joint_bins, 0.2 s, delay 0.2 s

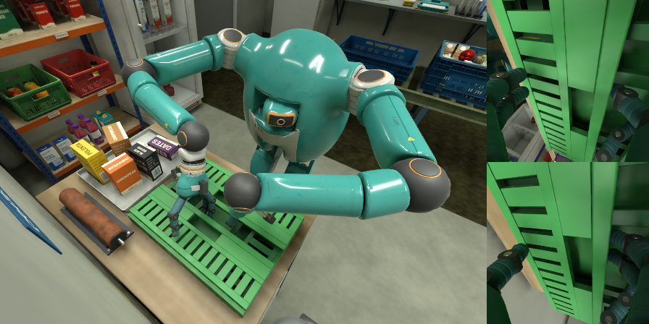R joints 99 44 -76 103 66 -71 -92, 542 1 52, 39 20 -90, -92 10 -37, 89, tips 0 -54 146, 12 53 147, -12 53 147. L joints 100 54 -80 96 -62 82 55, 418 89 53, -40 -20 -89, 92 -10 -38, 90, tips 0 54 146, 12 -53 147, -12 -53 147. Torso joints 440. Base. Camera 732 281 619, -58 -38 -72, -58 81 3

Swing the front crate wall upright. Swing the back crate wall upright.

133 129 133 121 139 125 120 181 128 128 128 128 128 128 128 128 128 133 132 131 136 130 130 135 182 128 127 128 128 128 128 128 128 128 128 128 128 128
